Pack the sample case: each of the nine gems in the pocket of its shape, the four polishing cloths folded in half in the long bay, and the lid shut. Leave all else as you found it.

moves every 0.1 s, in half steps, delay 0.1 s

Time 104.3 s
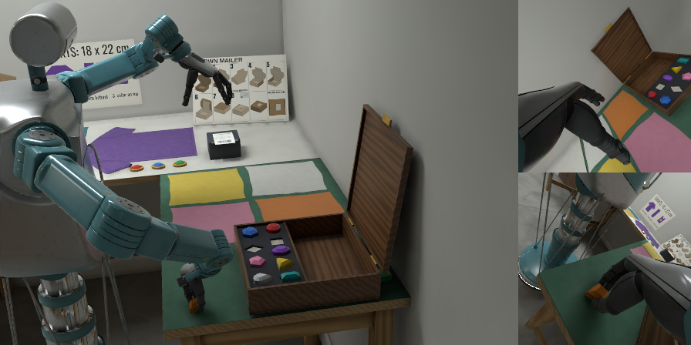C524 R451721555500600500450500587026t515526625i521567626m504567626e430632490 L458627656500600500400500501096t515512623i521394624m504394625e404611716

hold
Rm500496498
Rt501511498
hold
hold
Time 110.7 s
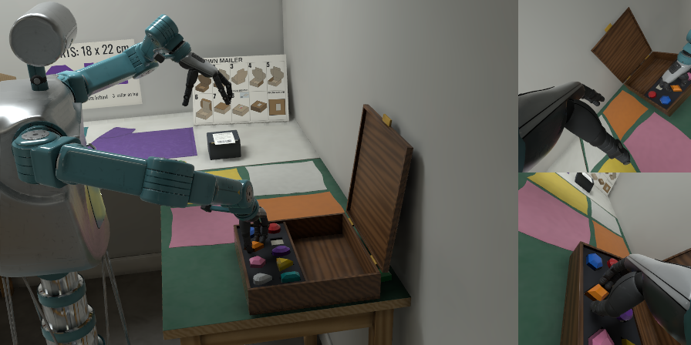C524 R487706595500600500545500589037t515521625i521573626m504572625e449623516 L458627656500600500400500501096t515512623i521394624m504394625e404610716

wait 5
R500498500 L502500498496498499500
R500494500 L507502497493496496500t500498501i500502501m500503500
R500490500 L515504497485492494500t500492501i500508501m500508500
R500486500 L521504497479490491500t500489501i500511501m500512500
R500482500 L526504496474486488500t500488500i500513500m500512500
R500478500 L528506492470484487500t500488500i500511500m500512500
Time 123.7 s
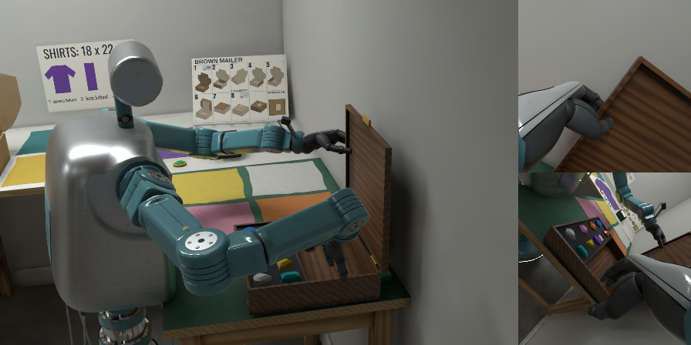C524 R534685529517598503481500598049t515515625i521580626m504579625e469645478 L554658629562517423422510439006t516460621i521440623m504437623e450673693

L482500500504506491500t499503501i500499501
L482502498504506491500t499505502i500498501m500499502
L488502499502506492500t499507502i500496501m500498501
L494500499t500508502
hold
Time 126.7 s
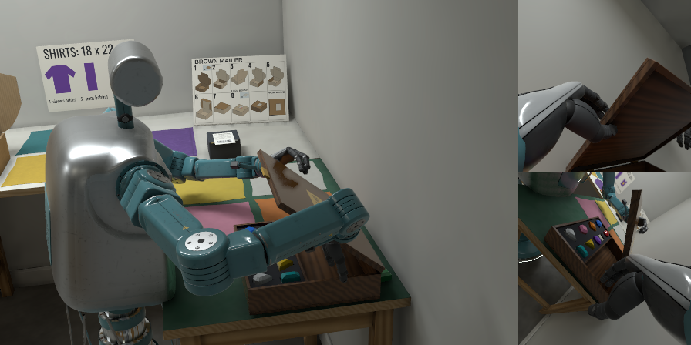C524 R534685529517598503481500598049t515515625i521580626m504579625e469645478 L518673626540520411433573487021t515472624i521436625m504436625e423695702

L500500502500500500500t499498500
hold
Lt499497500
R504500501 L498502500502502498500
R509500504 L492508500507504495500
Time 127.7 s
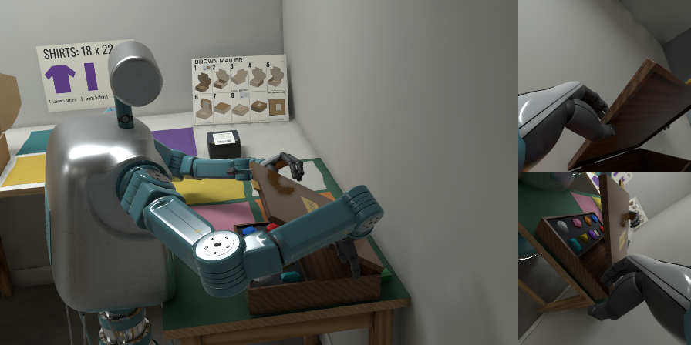C524 R542685532517599503482500598049t515515625i521579626m504579625e476649482 L513678625537529412439579500021t515471624i521435625m504435625e422695704

R565496521 L485520494516506493500
R561498522 L485522494516506493500t501500500i500499500m500499500
R558498526498502500500 L485522494516506491500m500499500e497496505
R548502534498504502500 L487522495518506492500t501500500i500499500m500499500e497496505
R537504543500504502500 L487522495518504494500m500499500e498492508
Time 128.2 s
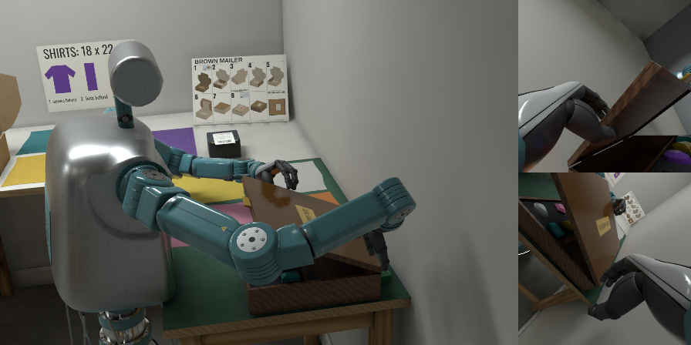C524 R559684539515599502485500599049t515515625i521579626m504579625e493653499 L509684624535540415446582517025t515474624i521434625m504433625e420693706

R527508553 L487522495518504494500t501500500i500498500m500498500
R521510558500502500500 L487524493518504494500t501500500
R517512561500504502500 L489522493516504493500t501501500i500498500m500498500
R516512563 L491520494516502493500
R515512561500502502500 L493520494514502493500t501500500i500499500
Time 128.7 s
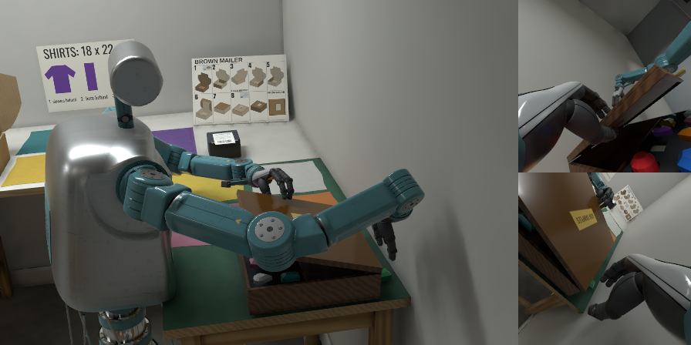C524 R565687554513599502487500599049t515515625i521579626m504579625e500655510 L506691622535550421452582531030t515476624i521431625m504431625e420691708

R513514558500502502500 L493516494512502494500
R511516552500502502500 L495514495509500498500i500499500m500499500
R508520545 L497510497509500498500
R506522538
R503526533500500502500 Lt502498500
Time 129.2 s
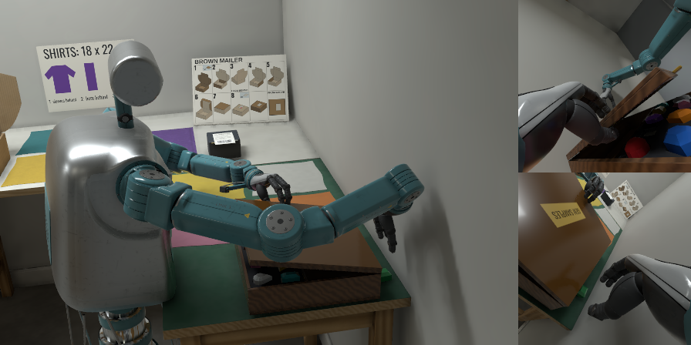C524 R568691566512599501488500599049t515515625i521579626m504579625e503656518 L505694622537555425455581537032t515477624i521430625m504430625e420690709

R501528533
R501528533e504506517
R501524531500500502500e502504517 Lt501497500
R500520527e504504517
R501516521
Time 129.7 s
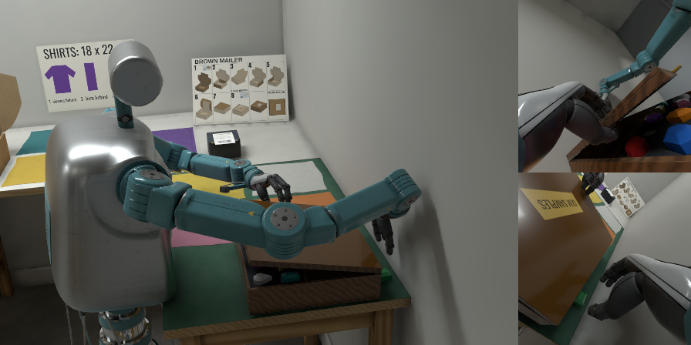C524 R568698576510600501488500599049t515515625i521579626m504579625e505658525 L505694622536555425455581537032t515477625i521430626m504430625e421690709

R500512510
R499506506 Lt501496499
L500500498
R502500502
Lt500497500
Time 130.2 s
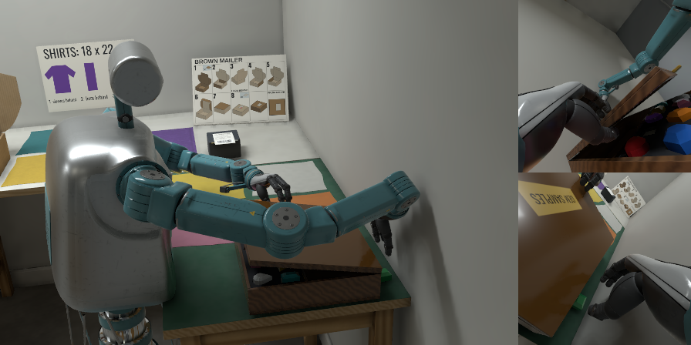C524 R568700577510600501488500599049t515515625i521579626m504579625e505659526 L505694622536555425455581537031t516476624i521430626m504430625e421690709

R500500500 Lt500497500
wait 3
R500502498
R500506498
R502510500502500502500
R502514500
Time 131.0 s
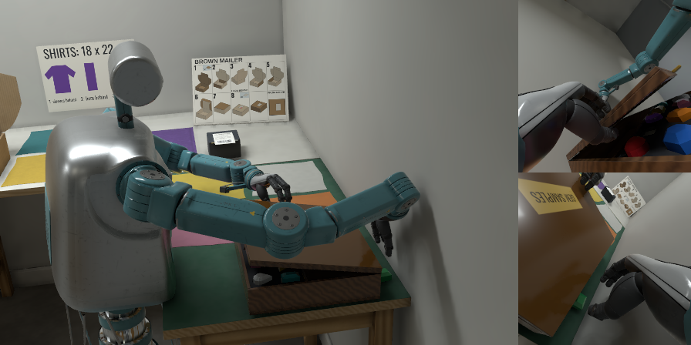C524 R568701577510600501488500599049t515515625i521579626m504579625e505659526 L505694622537555425455581537031t515476624i521430626m504430625e421690709

R502518500500500502500
R502522498
R500526498
R500530500
R500530500
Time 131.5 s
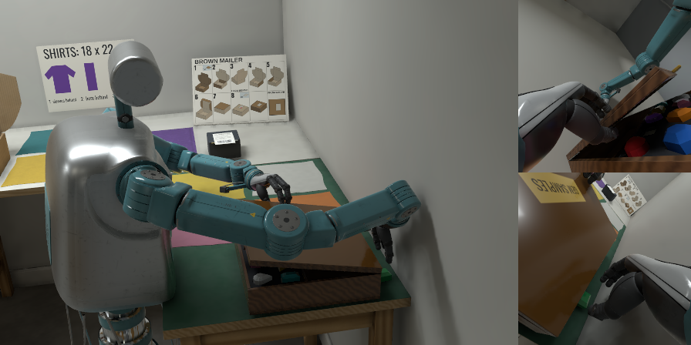C524 R569706577509600501488500599049t515515625i521579626m504579625e505661528 L505694622537555425455581537031t515476624i521430626m504430625e421690709

R500530500
R500532500
R500532500
R500528500
R500524500499498504500
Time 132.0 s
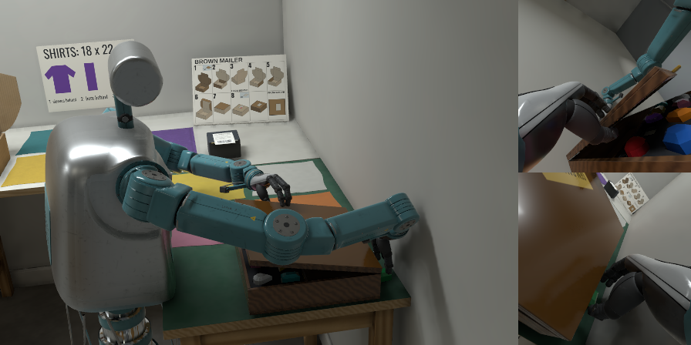C524 R569714577510600501489500599049t515515625i521579626m504579625e505664529 L505694622537555425455581537031t515476624i521430626m504430625e421690709

R500518500
R500512500
R500508500
Lt502497500
hold
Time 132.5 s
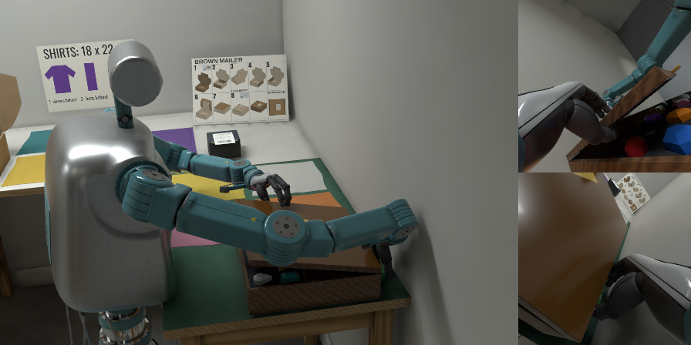C524 R569717577510600501488501599049t515515625i521579626m504579625e504665530 L505694622537555425455581537031t515476624i521430626m504430625e421690709

hold
R500508500
R500516500
R500520500
R500518500
Rt500503500i500496500m500497500
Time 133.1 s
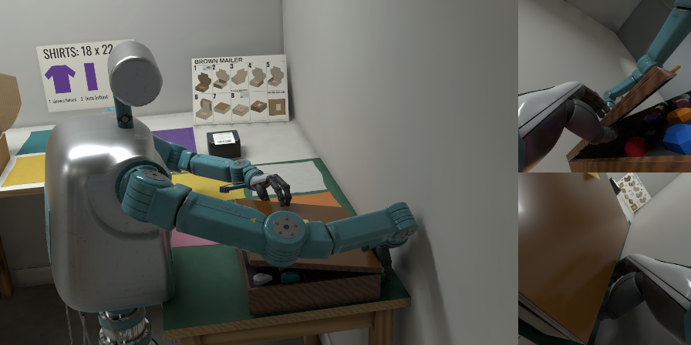C524 R569720577510599501489500599049t515515625i521579626m504579625e504667531 L505694622537555425455581537031t515476625i521430626m504430625e421690709

Rt500505500i500494500m500495500
Rt500506500i500494500m500495500 Lt501497499
Rt500506500i500493500m500495500
Rt500506500i500493500m500495500
Rt500506500i500493500m500495500
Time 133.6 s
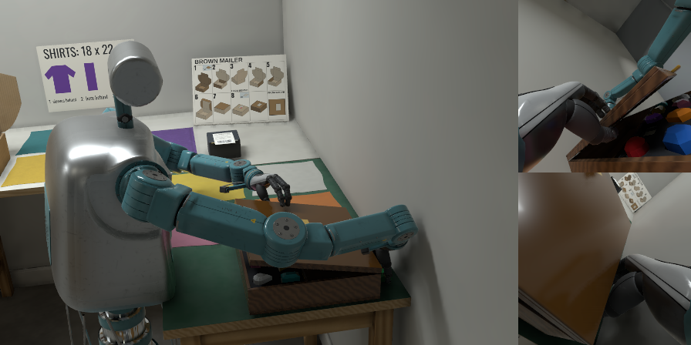C524 R569721577510599501489500599036t515521625i521571626m504573625e504667531 L505694622537555425455581537031t515476624i521430626m504430625e421690709

Rt500506500i500493500m500495500
Rt500502499i500498499m500495500
Rt501505499i500496499m500499500
Rt501509498i499494498m500499499 Lt501498500
Rt501514497i499492498m500498499
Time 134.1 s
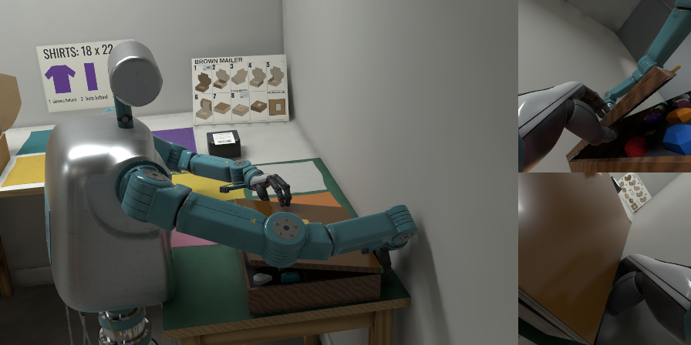C524 R569721577510599501489500599030t515523625i521566626m504569626e504667531 L505694622537555425455581537030t515476624i521430626m504430625e421690709

hold
Ri500491498m500497499
Lt501498500
hold
hold
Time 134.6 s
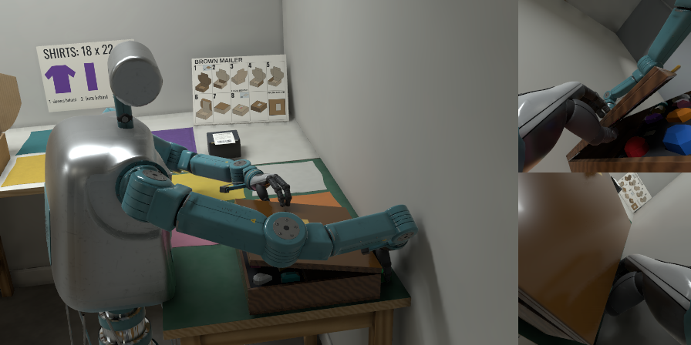C524 R569721577510599501489501599028t515525625i521566626m504570625e504667531 L505694622537555425455581537031t515476624i521430626m504430625e421690709

hold
R498500500501498504500
R498496500
R498494500502498502500 Lt501497501
R500488500500500500500
R500484500500500500500
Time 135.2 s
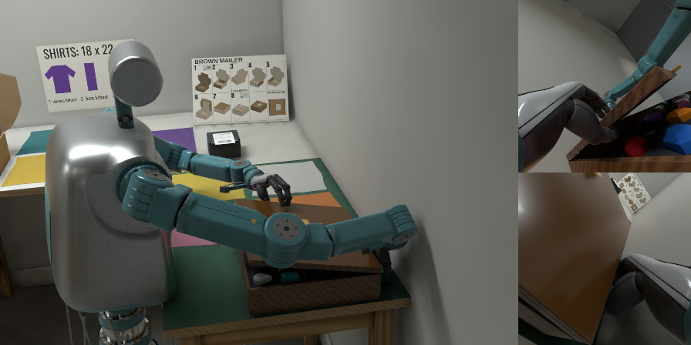C524 R569720577510599501488500599028t515525625i521566626m504569625e504667530 L505694622536555425455581537032t515477625i521430626m504430625e421690709

R500480500
R500476500 Lt501496499
R500470500
R498466498
R498464498
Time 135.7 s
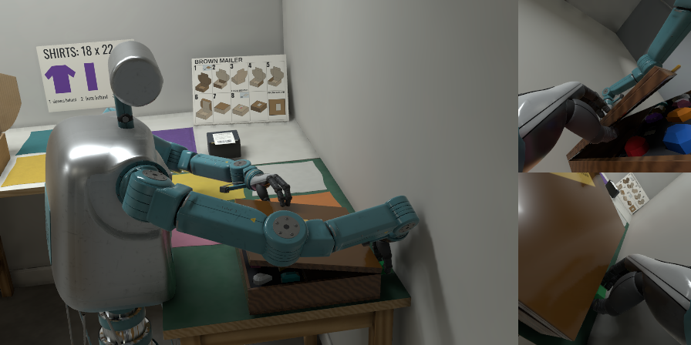C524 R569714577510599501488500599028t515525625i521566626m504569625e504665529 L505694622537555425455581537031t515476625i521430626m504430625e421690709

R498460498 Lt501497499
R498458500
R498458498500500498500e501478486
R499458496 Lt500497499
R498462491
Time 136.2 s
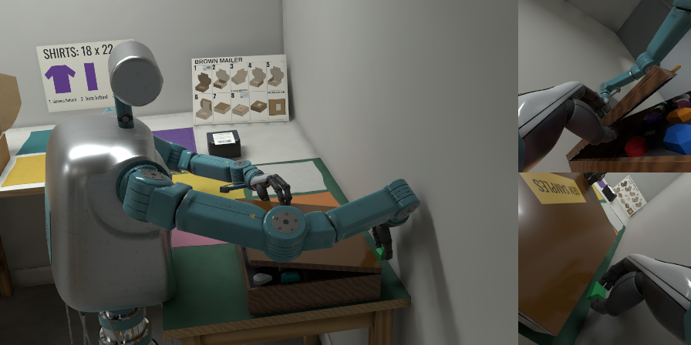C524 R569703577511599501488500599028t515525625i521566626m504569625e505661526 L505694622536555425455581537031t516476624i521430626m504430625e421690709

R497476493
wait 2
R500500500 Lt500498500
Lt500499501
R498498498
R497496493
R497490485
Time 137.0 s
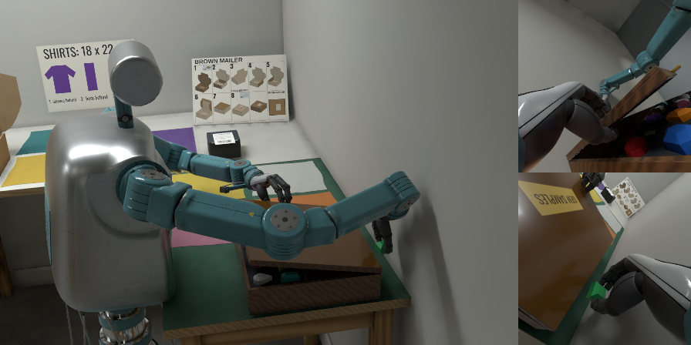C524 R568699576511599502488500599028t515525625i521566626m504569625e505659524 L505694622537555425455581537031t515477625i521430626m504430625e421690709

R495484476
R491478467
R489474458 Lt501497499
R488474456
R486474454
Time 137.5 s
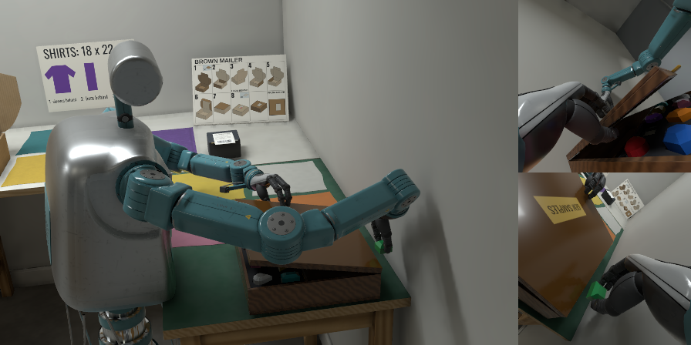C524 R566695569511599501488500599028t515525625i521566626m504569625e503657518 L505694622537555425455581537032t515477625i521430626m504430625e421690709

R483478449 L500498500t501497500
R480484446500502500500 L500494500498500502500t501497500
R476488443500504500500 L503490503493500503500t500497500i500502500m500501500
R473490438 L505484503491500504500t500493499i500505499m500502500
R472492436500502502500 L507478504488498506500t501490498i500507498m500503499
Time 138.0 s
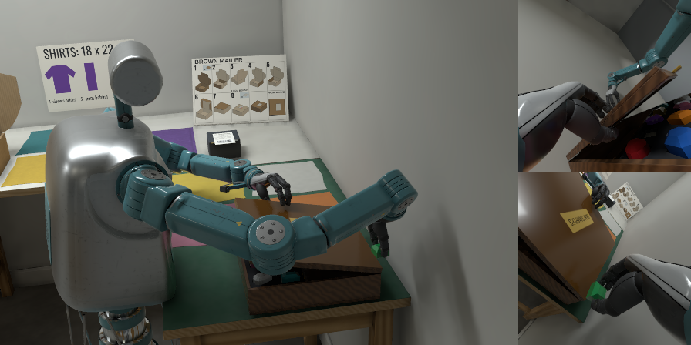C524 R561689554512599501490500599028t515525625i521566626m504569625e496656504 L506693622536553423454581535030t515476624i521431625m504430625e420690709

R471494438500504502500 L509474506484498507500t501489497i500506498m500503499
R471494438 L513472507479496510500
R471494438500504500500 L516468510477496511500t500493498i500502499
R473492440 L518464510477494511500t500494499i500502500m500501500
R469494446500502500500 L520464511475494511500t500491498i500504499m500502499
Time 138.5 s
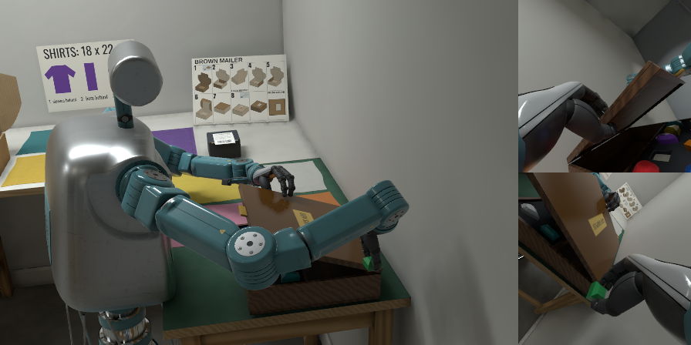C524 R554687539511599501493500600028t515525625i521566626m504569625e488655494 L508686623534544417447582521017t517468622i521438623m504433624e420692707

R467494455500502500500 L522464511475492513500t500493498i500502500
R464496469500504502500 L524466512475490513500t500493497i500503499
R462498479 L526466510475490513500t499496499i500501500m500503500
R458500486500502500500 L526468510475488513500t499495499i500502500
R457500490500502500500 L528470511476488513500i500502500
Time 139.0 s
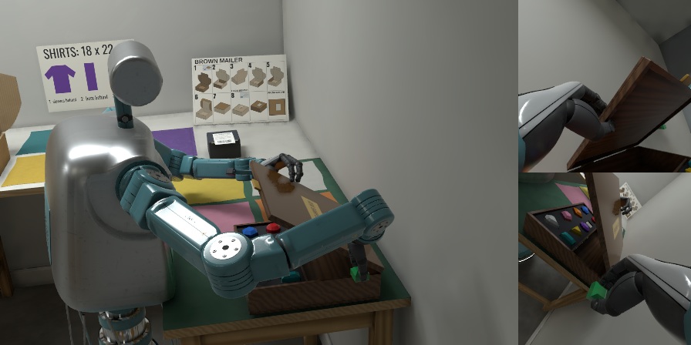C524 R545686529511599500495500600028t515525625i521566626m504569625e478651484 L514677625537528411437578499009t517463621i521442623m504436623e422695703

R457500492502504500500 L531470507480490516500m500502500
R459500493 L536470506483492519500t498508503i500493503m500498502
R459500493500502502500 L536472506485492519500t497510504
R457500492500502502500 L536476504485492519500t497511503i500494502
R457500490500504500500 L536476504483490519500t498505501
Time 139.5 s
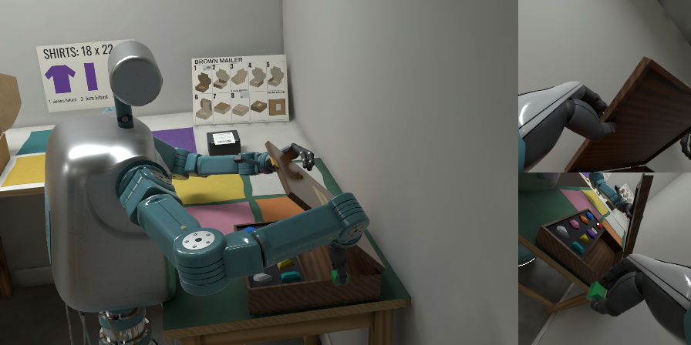C524 R532686526511599500498500600028t515525625i521566626m504569625e465641476 L523668627541517411427564479021t515472625i521437625m504436625e428691703

R459500491e458470484 L538476503485490519500
R460500495e460478487 L538478503485488519500t499499500
R465500502 L540482503485488519500t500497499
R468500507502502502500 L540484503485486521500t500495499
R473500512 L540484503487486522500t501494499
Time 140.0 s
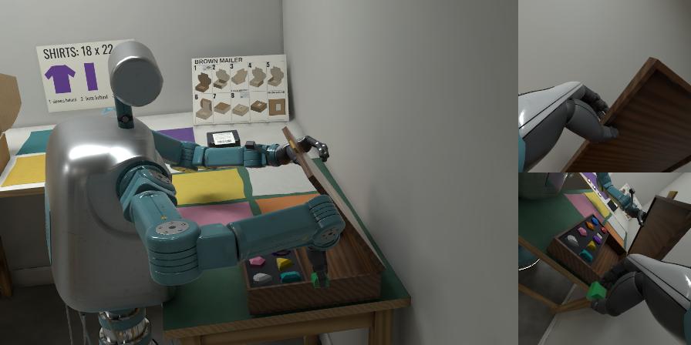C524 R523686525512599500499500600028t515525625i521566626m504569625e456636473 L532662628547513413420548465026t514477626i521436625m504436626e434686702

R474500517 L542486504487486520500t501494499e533470491
R475500521 L543488502488486518500i500499500m500499500
R475500521 L540490503490484518500t501495499
R478500524 L536492502491486521500t501496499
R480500526m500496498 L536494502492486519500
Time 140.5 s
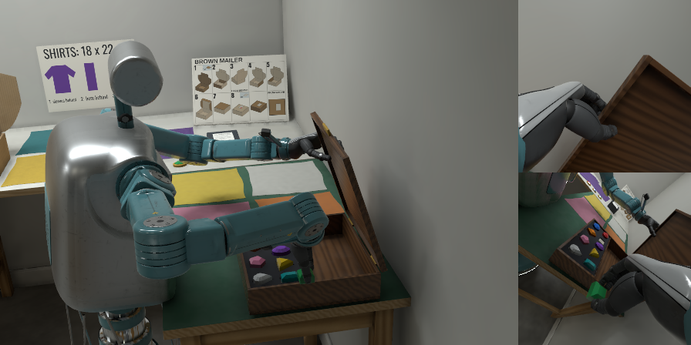C524 R516686530511599500500500600028t515525625i521566626m504569625e452632472 L543659629555512418418529450021t514472625i521435625m504435626e442680699

R482502535 L536494502492486517500t501498499
R483504545 L534496502492486517500
R487504555 L533498501493488515500e524476483
R488504561 L530500503494490515500t501500500e522476483
R491504566 L530502505497490514500t501501500e521478482
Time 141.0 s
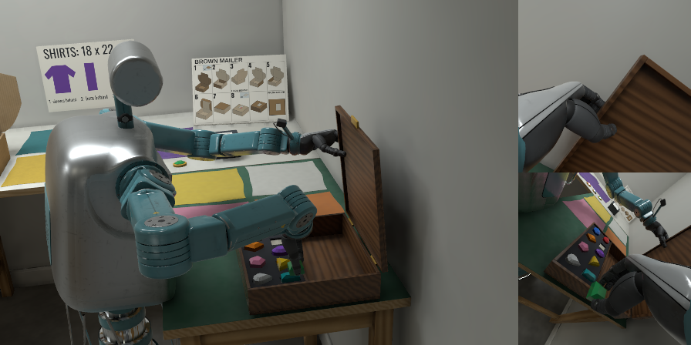C524 R511687540511599500500500600028t515525625i521566626m504569625e453633472 L553658629562516423422512439019t515470624i521435625m504435626e449674694

R491504568 L526502502497490514500e521482480
R491504566 L524502501495490511500t501501501e519484482
R489504565 L520502501496492509500t500501501
R489504565 L514500501498494508500t500501501
R491506568 L510500500499496506500t499501500
